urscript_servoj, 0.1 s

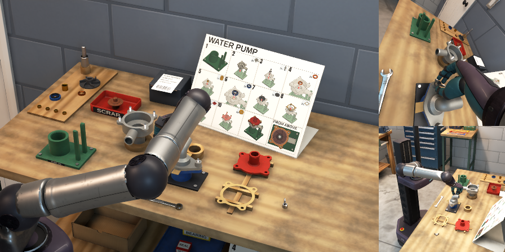R joints 61 66 85 82 -32 71 -65, 555 -50 95, 0 0 -100, 21 98 0, 16, tips 15 31 125, 24 63 126, 6 61 125, -10 42 59, -22 42 53. Torso joints 600. Base. Camera -594 -1039 1187, 65 51 -56, 63 -78 2
servoj([1.0654, 1.1518, 1.4881, 1.4241, -0.5666, 1.2418, -1.1283])
rq_move(213)
set_thumb([0.015, 0.031, 0.125])
set_index([0.024, 0.063, 0.126])
set_middle([0.006, 0.061, 0.125])
set_ring([-0.010, 0.042, 0.059])
set_little([-0.022, 0.042, 0.053])
set_torso([0.600])
set_base([0.000, 0.000, 0.0000])

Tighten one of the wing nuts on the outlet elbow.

servoj([1.0730, 1.0827, 1.4852, 1.4882, -0.6200, 1.2001, -1.0927])
rq_move(214)
set_ring([-0.010, 0.039, 0.063])
set_little([-0.021, 0.041, 0.056])
set_base([0.000, 0.000, -0.0001])
